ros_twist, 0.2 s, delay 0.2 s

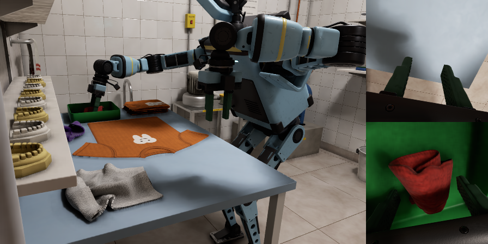R 693 -330 800, 30 13 -95, -2 99 13, 84. L 480 399 934, 0 0 -100, -100 0 0, 44. Base. Camera 906 1009 1129, -45 -85 -28, -89 46 3

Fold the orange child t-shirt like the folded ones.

right_twist: {linear: {x: -0.012, y: 0.003, z: 0.087}, angular: {x: -0.10, y: 0.13, z: -0.04}}
right_gripper: {position: 0.089}
left_twist: {linear: {x: 0.000, y: 0.000, z: 0.000}, angular: {x: 0.00, y: 0.00, z: 0.00}}
left_gripper: {position: 0.044}
cmd_vel: {linear: {x: 0.000, y: 0.000}, angular: {z: 0.00}}
